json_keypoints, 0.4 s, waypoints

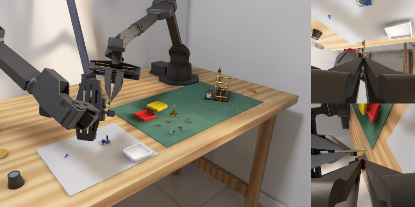R 365 -141 119, -66 67 -33, 18 -28 -94, 5. L 360 -105 138, 55 -54 -64, 60 79 -15, 0. Camera 971 -452 420, -70 59 -40, 64 77 1
{"right": {"points": [444.7, -222.0, 159.0, 363.1, -137.7, 130.7, 367.7, -144.7, 107.5]}, "left": {"points": [293.2, -40.8, 214.2, 365.6, -97.4, 136.3, 353.4, -113.5, 139.3]}}

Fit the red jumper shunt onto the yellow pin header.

{"right": {"points": [444.3, -222.1, 158.5, 362.9, -139.0, 127.5, 366.6, -145.0, 108.2]}, "left": {"points": [293.2, -41.0, 214.4, 365.6, -97.8, 136.7, 353.7, -113.6, 139.7]}}
